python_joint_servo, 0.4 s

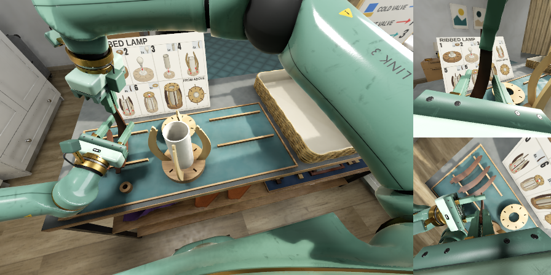R joints 115 -9 -98 66 131 -86 34, 503 153 242, 10 22 -97, 91 -42 0, 5. L joints 87 57 -123 128 -33 -73 128, 509 161 171, 91 -42 1, -40 -88 -26, 46. Torso joints 278. Base. Camera 161 -16 523, 56 -13 -82, -23 -97 0
right.servo_j([2.012, -0.163, -1.717, 1.160, 2.284, -1.498, 0.595])
right.gripper.move(0.005)
left.servo_j([1.522, 0.994, -2.149, 2.235, -0.572, -1.275, 2.230])
left.gripper.move(0.046)
torso.move(0.278)
base.move(0.000, 0.000, 0.000)

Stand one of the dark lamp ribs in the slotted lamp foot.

right.servo_j([2.012, -0.164, -1.716, 1.157, 2.285, -1.500, 0.594])
right.gripper.move(0.000)
left.servo_j([1.518, 1.034, -2.161, 2.276, -0.578, -1.272, 2.214])
